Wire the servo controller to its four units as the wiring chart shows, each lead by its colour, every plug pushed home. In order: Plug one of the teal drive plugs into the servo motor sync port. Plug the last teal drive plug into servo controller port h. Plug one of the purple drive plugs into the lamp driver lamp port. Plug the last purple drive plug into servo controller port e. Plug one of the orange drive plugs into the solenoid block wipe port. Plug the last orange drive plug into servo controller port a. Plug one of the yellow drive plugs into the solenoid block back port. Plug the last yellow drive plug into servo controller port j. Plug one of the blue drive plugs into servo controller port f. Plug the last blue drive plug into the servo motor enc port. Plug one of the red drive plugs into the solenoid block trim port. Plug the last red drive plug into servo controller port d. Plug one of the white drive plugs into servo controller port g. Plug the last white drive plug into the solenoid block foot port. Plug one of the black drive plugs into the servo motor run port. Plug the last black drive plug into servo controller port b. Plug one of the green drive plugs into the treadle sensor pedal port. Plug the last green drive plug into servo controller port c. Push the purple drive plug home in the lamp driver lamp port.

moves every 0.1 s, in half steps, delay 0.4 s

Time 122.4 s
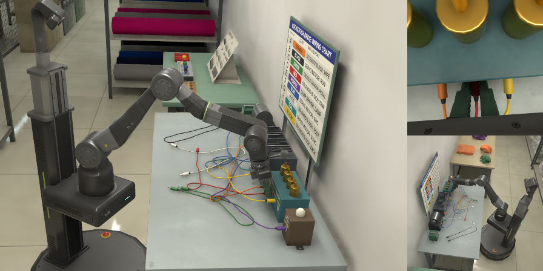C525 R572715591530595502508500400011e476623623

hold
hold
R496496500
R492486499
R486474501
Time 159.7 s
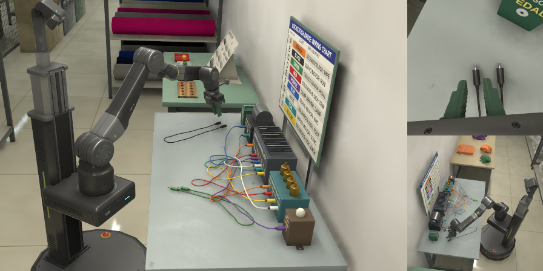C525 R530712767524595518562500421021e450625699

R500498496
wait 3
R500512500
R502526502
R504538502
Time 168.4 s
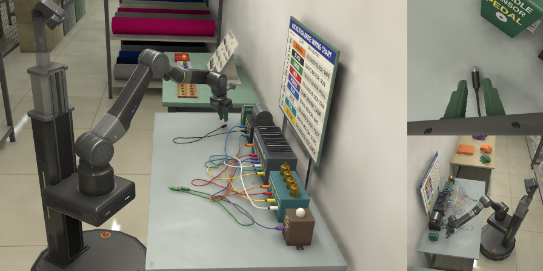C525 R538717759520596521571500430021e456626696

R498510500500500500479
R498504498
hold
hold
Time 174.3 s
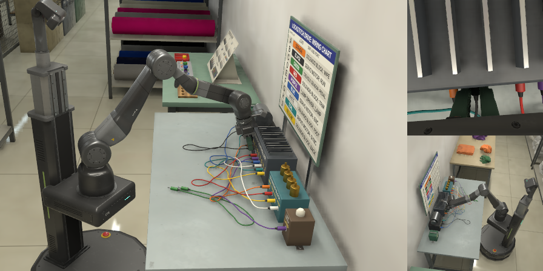C525 R565714681528596502507500400011e466618665

hold
hold
R494490497
R488478499
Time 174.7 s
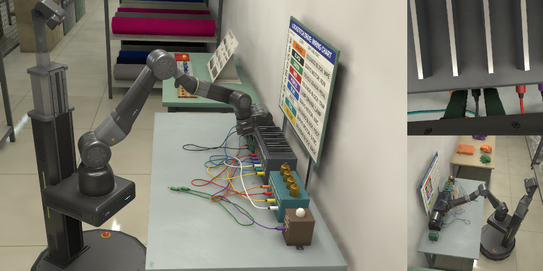C525 R565715681528596502508500400021e466618665

R478466494500496500500
R469456483500488500500
R457458466500472500500
R443468448500454500500
R434480435500440500500
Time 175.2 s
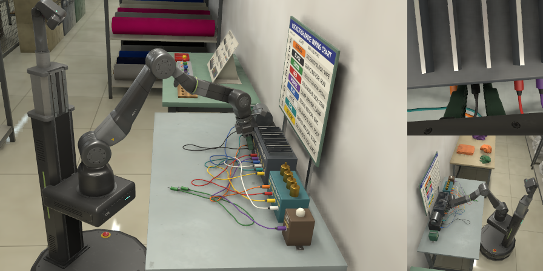C525 R564712681528596502508500400021e465617664

R430490429500430500500
R432496431500424500500
R436500434500422500500
R438502434500420500503
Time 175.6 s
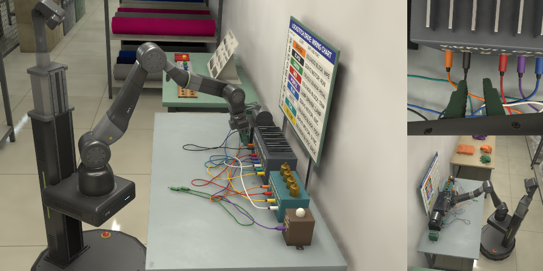C525 R553704672527596510534500406021e453607655

R440502436500420502500
R442502436500420502500
R442502436500420500500
R440502434500420500500
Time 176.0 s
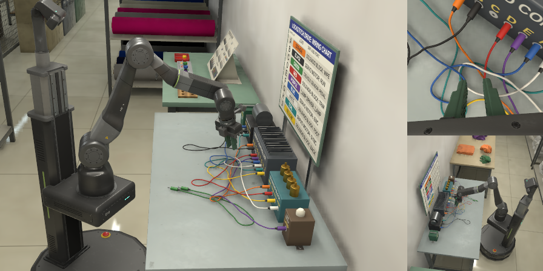C525 R540704659520596522575500434021e447603647

R438504434500420500500
R438506432500422500500
R437508428498422500500
R435510424498422500500
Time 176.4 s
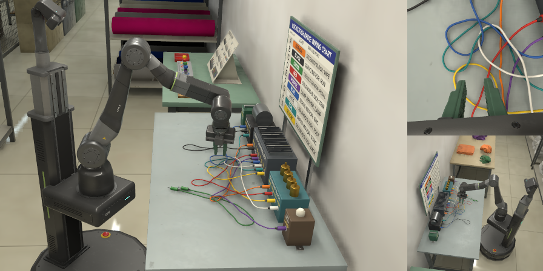C525 R527704645503596529599500489024e445602641

R431514419500424502500
R435516422500432502500
R442518428498446500500
R455518444498462500500
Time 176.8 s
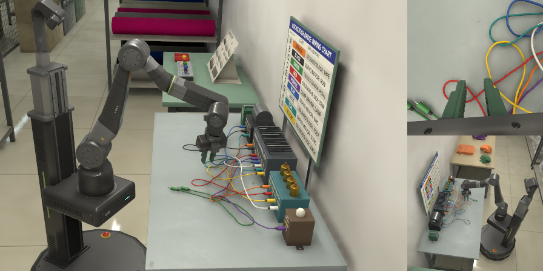C525 R514706630487596526588499547024e444601636

R469514463498480500500
R484510480498492500500
R493504491
hold
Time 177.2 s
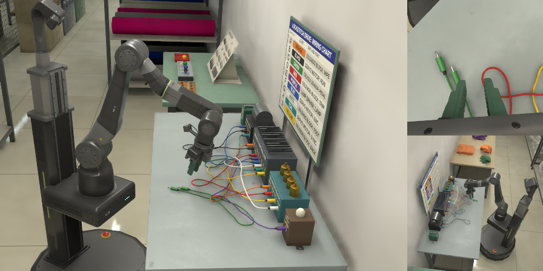C525 R500709614475595517555499584024e443601632

hold
hold
hold
hold
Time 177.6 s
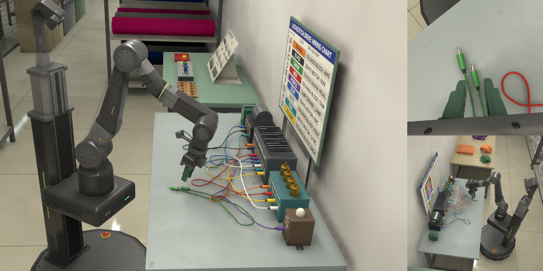C525 R495712608474595514546500589024e442601631

hold
R500500502
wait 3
R504510496500496500500
R513522495500494500500
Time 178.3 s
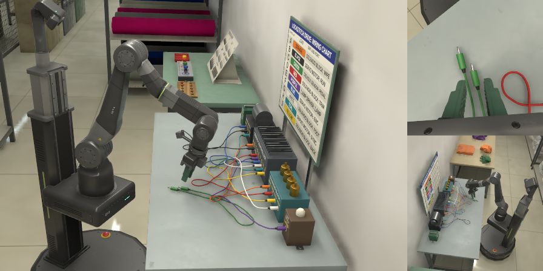C525 R496712609474596514547500588024e443601631

R515534495500494500500
R512538497500494498500
R506536499
R500528498498498500500
R498518500
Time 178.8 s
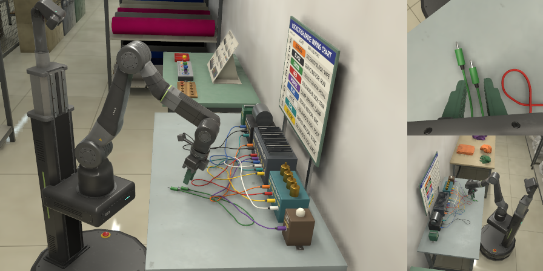C525 R498715608473595513544500590024e445602630

R498510502
R490504503
R484500504
R479500506
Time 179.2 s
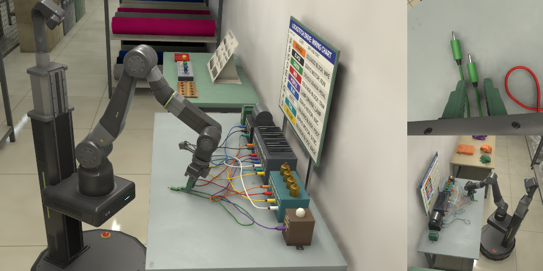C525 R499723607473596512541500591024e451605629

R479500506
R486500503
R494500501
hold
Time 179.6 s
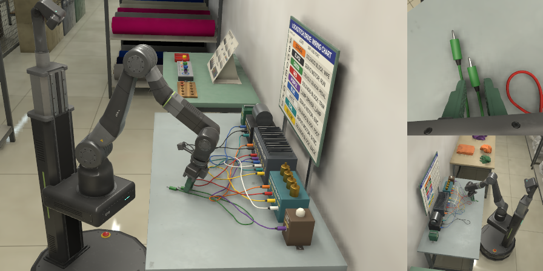C525 R497723608473596512541501591024e451605630

hold
hold
R496500502502500500476
hold
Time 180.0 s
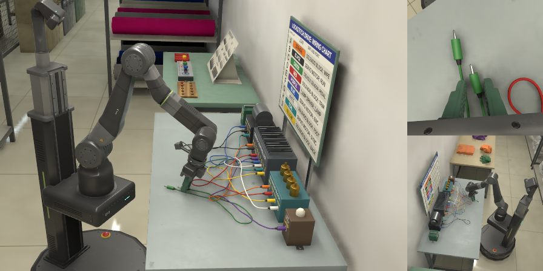C525 R495723609473596512541500591024e449604630

R496500502
hold
hold
hold
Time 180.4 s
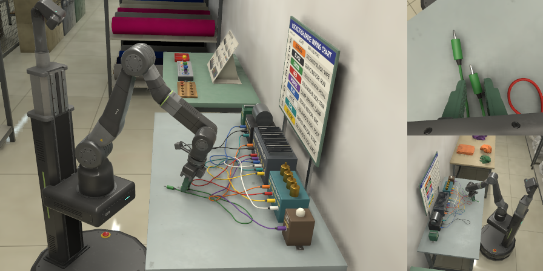C525 R495723609473596512542500591024e449604630

hold
R496486502
R490468503500502500500
R476442502500506500500
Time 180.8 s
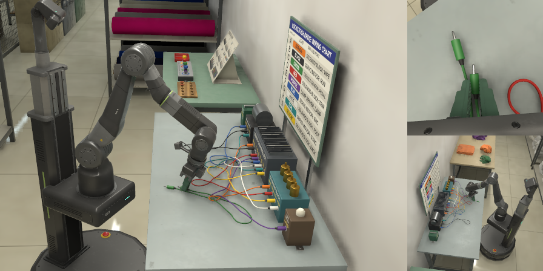C525 R495723609473596512541500591011e449604630

R458424502500512500500
R436416500500520500500
R420418496500526500500
R410424498500530500500
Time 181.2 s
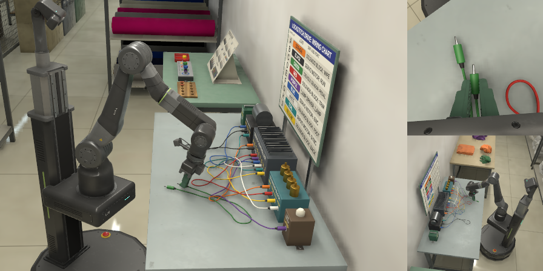C525 R493719609473596513543500590011e446603631

R409430503500532502500
R425438525500532502500
R447448553500532502500
R480466583500534502500
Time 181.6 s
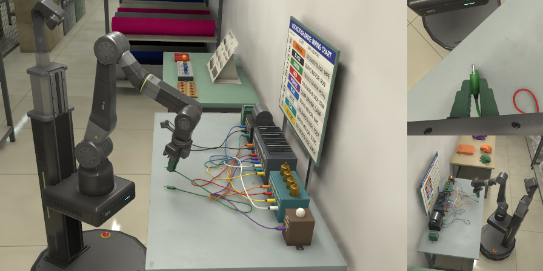C525 R479701609477596517557499582011e426596633

R512482604502538500500
R536494612502542500500
R548502611502546500500
R552508609502548500500
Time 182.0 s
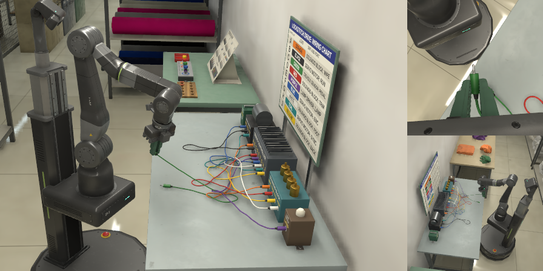C525 R465688617481596521576500566011e401593639

R554510610502548500500
R556508612502548498500
R556508610502550498500
R556508610502550498500
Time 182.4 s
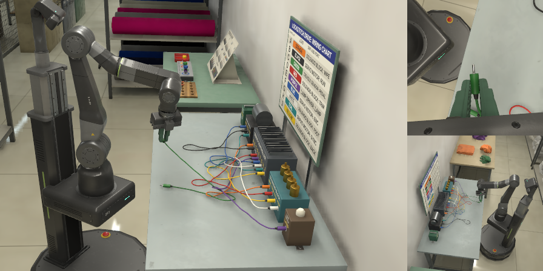C525 R472688641489596526593501538011e395593639

R556508610502550498500
R556508610502552498500
R556510608502552498500
R556508608502550498500
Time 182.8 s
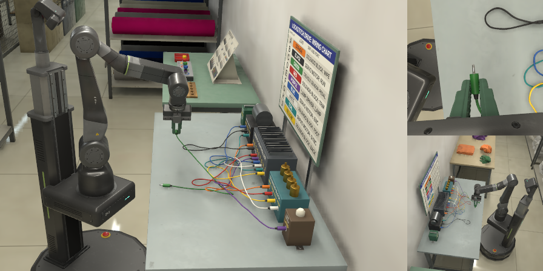C525 R484689665499596528600501502011e401593639

R556508608502550500500
R554510608502550500500
R554510608502548498500
R552508607502546498500
